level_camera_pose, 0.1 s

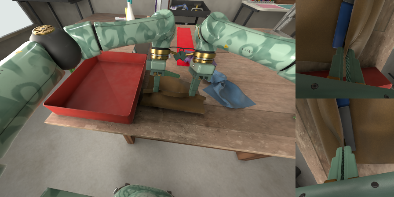R 182 310 273, -5 93 -36, 13 37 92, 2. L 36 309 296, -5 94 -35, -14 -35 -93, 7. Base. Head 8 52. Camera 364, 0 79 62, 100 0 0
R545577318495593464513537592002 L509577324495594465486465407007 B500500500 E500500

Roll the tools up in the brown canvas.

R545580319495593462513538592000 L509579325494593464486464408006
